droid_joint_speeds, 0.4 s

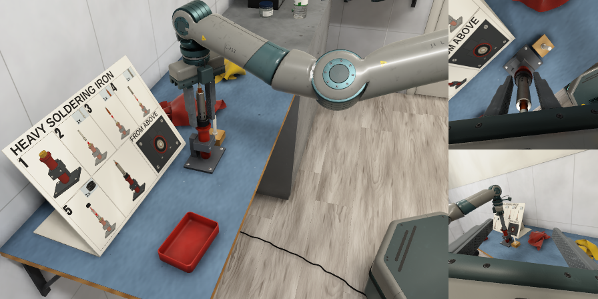R joints 54 45 -65 131 15 -30 -111, 602 -1 331, 60 80 -7, 75 -59 -29, 128. L joints 66 33 -34 50 47 -106 159, 753 481 141, 0 0 -100, -36 -93 0, 44. Torso joints 762. Camera 225 1134 721, 45 -63 -64, -83 -55 -4

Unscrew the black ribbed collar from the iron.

[0.00, 0.00, 0.00, 0.00, 0.00, 0.00, 0.00, 0.00, 0.04, 0.06, -0.19, 0.00, 0.17, 0.06, -1.47, 0.65, 0.000]
